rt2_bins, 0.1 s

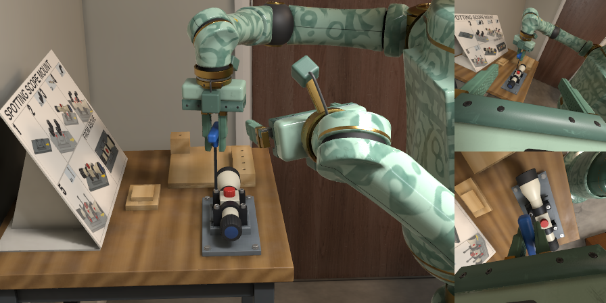R 502 -74 156, 0 -3 -100, -98 18 0, 15. L 397 285 326, 19 -96 -18, -97 -21 10, 110. Base. Camera 510 1241 666, -2 -93 -37, -100 3 -1

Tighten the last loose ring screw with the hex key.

0 128 128 129 128 128 158 255 128 128 128 128 128 128 0 128 128 128
